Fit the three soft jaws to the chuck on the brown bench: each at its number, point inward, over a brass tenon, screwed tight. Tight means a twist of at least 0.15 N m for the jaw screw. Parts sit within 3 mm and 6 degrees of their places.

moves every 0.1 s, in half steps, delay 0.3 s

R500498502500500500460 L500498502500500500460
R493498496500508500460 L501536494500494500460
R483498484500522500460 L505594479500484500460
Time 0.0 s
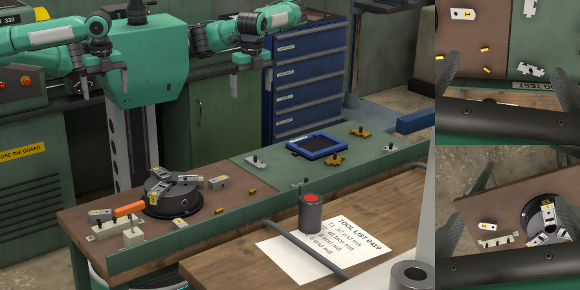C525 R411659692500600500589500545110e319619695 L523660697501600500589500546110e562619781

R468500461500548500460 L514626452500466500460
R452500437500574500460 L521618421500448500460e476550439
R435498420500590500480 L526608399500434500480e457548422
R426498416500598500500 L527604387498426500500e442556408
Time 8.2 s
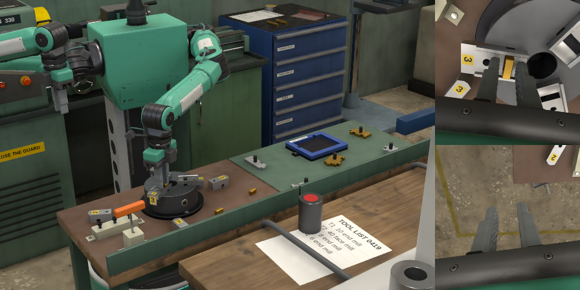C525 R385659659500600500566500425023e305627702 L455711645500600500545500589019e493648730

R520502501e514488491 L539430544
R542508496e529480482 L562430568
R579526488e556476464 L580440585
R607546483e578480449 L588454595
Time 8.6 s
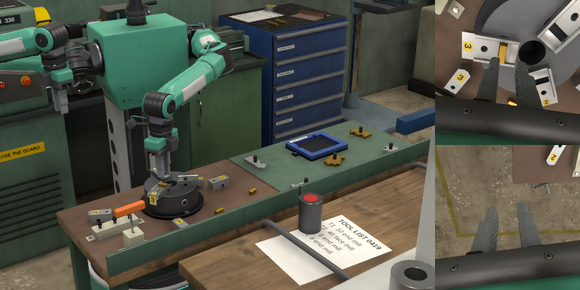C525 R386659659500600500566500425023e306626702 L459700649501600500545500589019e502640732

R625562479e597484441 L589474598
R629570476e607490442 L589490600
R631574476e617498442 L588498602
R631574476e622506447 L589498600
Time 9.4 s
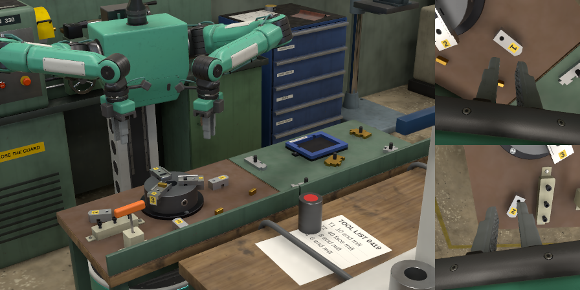C525 R434684650499600500566501425023e346622682 L495690688500600499545500589019e551628762

R633574477 L589500600
R633574477 L589500600
R631574476 L589498600e555518614
R627574475 L587498597e545516618
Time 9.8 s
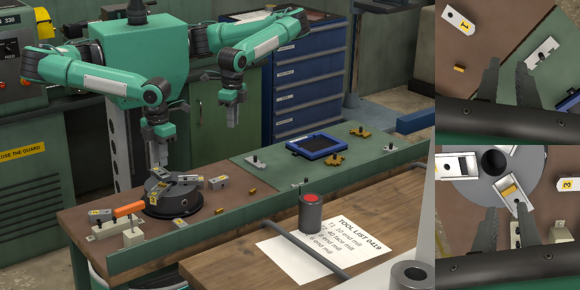C525 R462700645499600500566501425023e375630676 L513690708500600499545500589019e567628784

R612572478 L584498595e538522616
R591566483499502498500 L575500588e527522608
R554550488 L556498567
R522534495 L533498541
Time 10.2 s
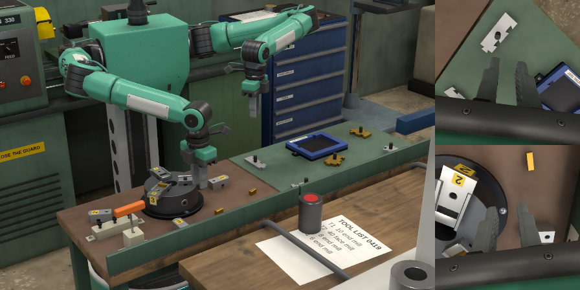C525 R489716640499600501566501425023e405644680 L532690729500600499545501589019e577631810

R501514496 L512496517
L501498506
R496498499 L498498501
hold
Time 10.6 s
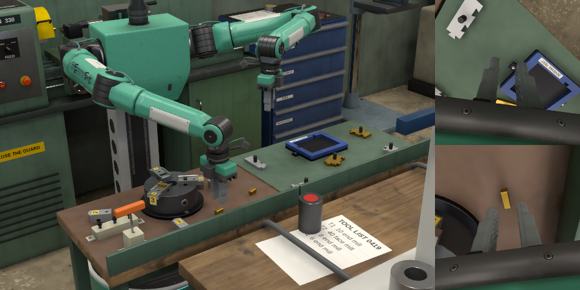C525 R497724639500600500565500424023e416651684 L541690739500600500545500589019e580634822

hold
hold
L496498499
R492498498 L492498498
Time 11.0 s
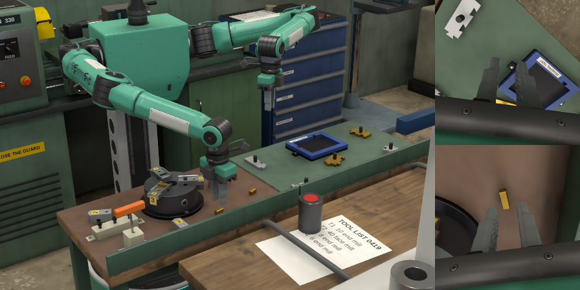C525 R497724638500600500565500424023e416651684 L541690739500600500545500589019e580634823

hold
R494498501 L496498499
hold
hold
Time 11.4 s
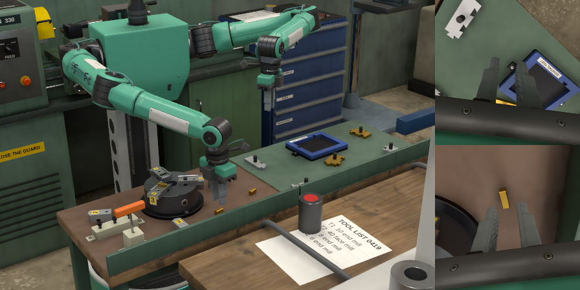C525 R496724638500600500565500424023e415651684 L540690738500600500545500589019e580634822

R499512506500498500495
R498524508500496500500
R498532508
R499530504500498500500
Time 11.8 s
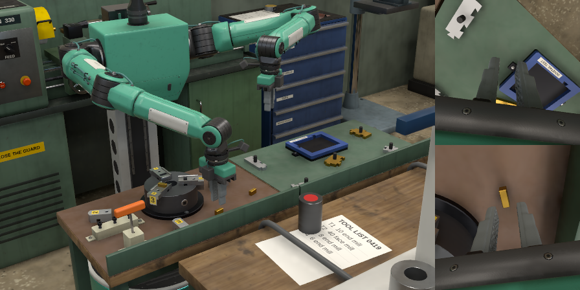C525 R496725638500600500566500425023e415652684 L541690738500600500545500589019e580634822

R499526504
R498516501
R497510503
R497504503
